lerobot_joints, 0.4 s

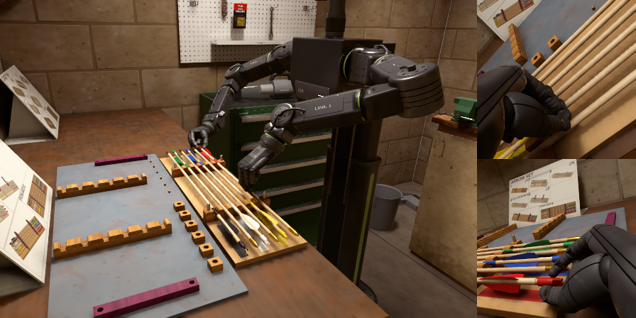R joints 44 65 -84 107 74 16 47, 481 -150 38, 15 88 -45, 97 -4 25, 4, tips 13 27 104, 13 52 105, 6 36 59, -8 35 52, -18 33 48. L joints 89 65 -112 122 38 -57 77, 486 243 50, 1 1 -100, -100 0 -1, 0, tips 14 -38 105, 20 -45 105, 5 -41 104, -8 -34 51, -18 -34 46. Torso joints 779. Base. Camera 867 956 445, -41 -84 -36, -90 43 1
{"right_j1.pos": 44.1, "right_j2.pos": 65.4, "right_j3.pos": -84.0, "right_j4.pos": 107.1, "right_j5.pos": 74.4, "right_j6.pos": 16.3, "right_j7.pos": 47.4, "right_grip.pos": 5, "right_thumb_x.pos": 13.0, "right_thumb_y.pos": 27.2, "right_thumb_z.pos": 104.1, "right_index_x.pos": 13.4, "right_index_y.pos": 52.0, "right_index_z.pos": 104.8, "right_middle_x.pos": 5.8, "right_middle_y.pos": 35.9, "right_middle_z.pos": 59.5, "right_ring_x.pos": -8.4, "right_ring_y.pos": 34.6, "right_ring_z.pos": 52.1, "right_little_x.pos": -18.2, "right_little_y.pos": 32.9, "right_little_z.pos": 48.2, "left_j1.pos": 88.9, "left_j2.pos": 64.9, "left_j3.pos": -111.7, "left_j4.pos": 122.0, "left_j5.pos": 38.3, "left_j6.pos": -56.9, "left_j7.pos": 76.9, "left_grip.pos": 0, "left_thumb_x.pos": 13.6, "left_thumb_y.pos": -37.6, "left_thumb_z.pos": 104.8, "left_index_x.pos": 19.8, "left_index_y.pos": -45.0, "left_index_z.pos": 105.4, "left_middle_x.pos": 5.1, "left_middle_y.pos": -40.6, "left_middle_z.pos": 104.1, "left_ring_x.pos": -8.5, "left_ring_y.pos": -34.1, "left_ring_z.pos": 51.0, "left_little_x.pos": -17.7, "left_little_y.pos": -33.5, "left_little_z.pos": 46.3, "t1.pos": 779.0, "forward.pos": 0.0, "left.pos": 0.0, "turn_left.pos": 0.0}

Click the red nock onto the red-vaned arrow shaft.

{"right_j1.pos": 44.9, "right_j2.pos": 66.3, "right_j3.pos": -84.1, "right_j4.pos": 107.7, "right_j5.pos": 73.9, "right_j6.pos": 15.8, "right_j7.pos": 48.5, "right_grip.pos": 7, "right_thumb_x.pos": 13.0, "right_thumb_y.pos": 26.9, "right_thumb_z.pos": 104.2, "right_index_x.pos": 13.4, "right_index_y.pos": 52.4, "right_index_z.pos": 104.8, "right_middle_x.pos": 5.1, "right_middle_y.pos": 36.7, "right_middle_z.pos": 62.1, "right_ring_x.pos": -8.4, "right_ring_y.pos": 34.5, "right_ring_z.pos": 54.9, "right_little_x.pos": -17.6, "right_little_y.pos": 32.5, "right_little_z.pos": 49.4, "left_j1.pos": 87.3, "left_j2.pos": 64.2, "left_j3.pos": -112.3, "left_j4.pos": 120.9, "left_j5.pos": 37.1, "left_j6.pos": -55.7, "left_j7.pos": 78.0, "left_grip.pos": 1, "left_thumb_x.pos": 13.5, "left_thumb_y.pos": -46.0, "left_thumb_z.pos": 102.0, "left_index_x.pos": 19.3, "left_index_y.pos": -42.6, "left_index_z.pos": 104.5, "left_middle_x.pos": 5.0, "left_middle_y.pos": -37.5, "left_middle_z.pos": 104.1, "left_ring_x.pos": -8.6, "left_ring_y.pos": -34.2, "left_ring_z.pos": 50.7, "left_little_x.pos": -17.3, "left_little_y.pos": -33.6, "left_little_z.pos": 46.3, "t1.pos": 777.8, "forward.pos": 0.2, "left.pos": 0.0, "turn_left.pos": 0.0}
